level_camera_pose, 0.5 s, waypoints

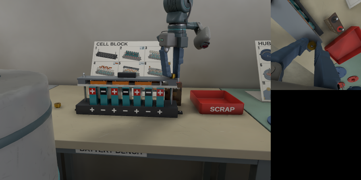R 145 129 742, 0 100 1, 90 0 44, 24. Base. Camera 1079, 0 25 97, 100 1 0
R536532435500600501590500544024 B500500500

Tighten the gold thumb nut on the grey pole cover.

R536532435500600500596500527037
